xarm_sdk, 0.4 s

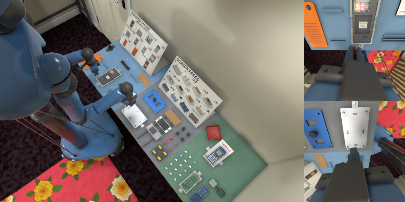R 368 -270 138, 0 0 -100, -99 -15 1, 0. L 322 105 101, -1 1 -100, -18 -98 0, 13. Base. Camera 151 -775 1407, 25 31 -92, 79 -62 0
right.set_servo_cartesian([367.5, -270.0, 137.6, 179.7, -0.2, -81.2])
right.set_gripper_position(0)
left.set_servo_cartesian([322.1, 105.3, 101.0, -179.7, 0.4, -10.5])
left.set_gripper_position(119)
base.move(0.0, 0.0, 0.0)

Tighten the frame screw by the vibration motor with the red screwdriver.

right.set_gripper_position(3)
left.set_servo_cartesian([321.0, 106.6, 100.9, -180.0, 0.2, 42.0])
left.set_gripper_position(4)
base.move(0.0, -0.1, 0.0)
